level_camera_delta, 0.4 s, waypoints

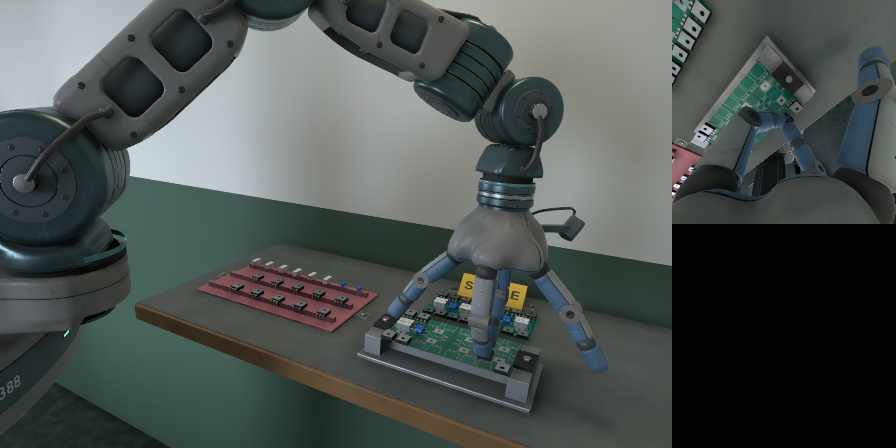R 184 274 495, -3 100 -6, -51 -7 -86, 2, tips 0 -10 158, 115 0 145, 0 10 158, -114 0 146. Base. Camera 341, 1 27 96, 100 -3 0

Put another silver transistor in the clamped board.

R500507500500500500498t500503499i500500500m500496498r500500500 B500500500
